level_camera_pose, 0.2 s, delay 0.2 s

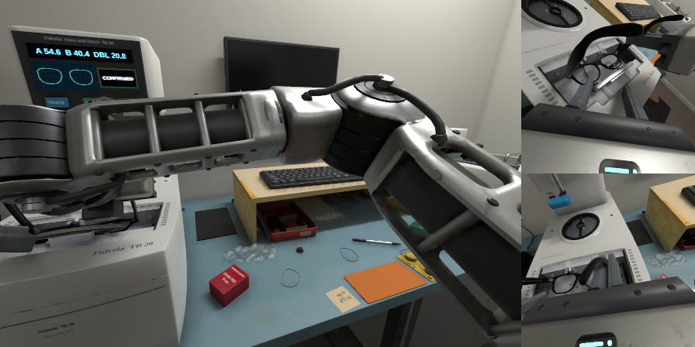R -220 138 330, -24 50 83, 96 -2 28, 3. L -323 165 243, 55 50 67, 81 -15 -56, 52. Base. Head -20 17. Camera 383, 0 29 96, 100 0 0
R445534333476550583596498528003 L419541311555550567581485444052 B500500500 E500500

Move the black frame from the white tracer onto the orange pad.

R445531332476550583596498528000 L420541310556550566581485443051
